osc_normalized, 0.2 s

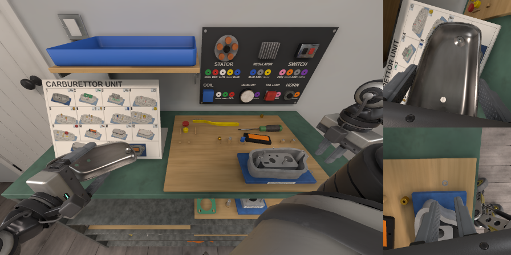R 115 -544 108, -2 -1 -100, -93 35 2, 22. L 445 45 136, 71 -68 -20, -25 3 -97, 89. Base. Head -33 40. Camera 111 -46 451, 64 -42 -64, -54 -84 0

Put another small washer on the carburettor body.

[-0.032, -0.052, -0.193, 0.014, -0.018, -0.254, 0.59, 0.000, 0.000, 0.000, 0.000, 0.000, 0.000, -0.44, 0.000, 0.000, 0.000, 0.000, 0.000]
